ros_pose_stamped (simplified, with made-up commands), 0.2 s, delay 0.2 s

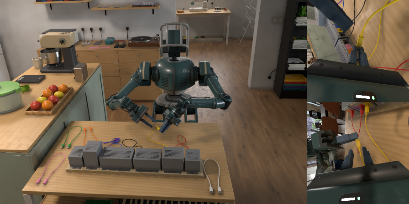R 520 -122 155, 17 79 -58, 33 -61 -72, 28. L 557 -64 130, 35 -62 -70, -34 62 -71, 7. Base. Camera 1988 46 1020, -89 -10 -44, -9 100 -4
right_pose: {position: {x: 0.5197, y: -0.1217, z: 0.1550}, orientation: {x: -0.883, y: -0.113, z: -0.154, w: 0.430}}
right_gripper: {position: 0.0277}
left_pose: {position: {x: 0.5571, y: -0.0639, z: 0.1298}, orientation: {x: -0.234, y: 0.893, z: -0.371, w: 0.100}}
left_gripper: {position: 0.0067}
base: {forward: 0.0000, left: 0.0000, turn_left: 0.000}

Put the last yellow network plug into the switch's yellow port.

right_pose: {position: {x: 0.5226, y: -0.1163, z: 0.1503}, orientation: {x: -0.883, y: -0.112, z: -0.154, w: 0.429}}
left_pose: {position: {x: 0.5567, y: -0.0637, z: 0.1293}, orientation: {x: -0.235, y: 0.893, z: -0.371, w: 0.099}}
left_gripper: {position: 0.0000}
base: {forward: 0.0000, left: 0.0001, turn_left: 0.000}
